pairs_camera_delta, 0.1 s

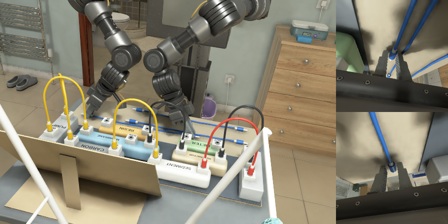R -295 3 1124, -56 64 53, -22 50 -84, 24. L 82 74 1068, 42 82 38, 21 -50 84, 18. Base. Camera 648, 9 -85 -53

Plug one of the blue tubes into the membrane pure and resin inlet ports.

R: position x=+0 y=+2 z=+1 | L: position x=+0 y=+4 z=+2 rotation rx=+0.0 ry=+0.0 rz=+0.2 grip=+1
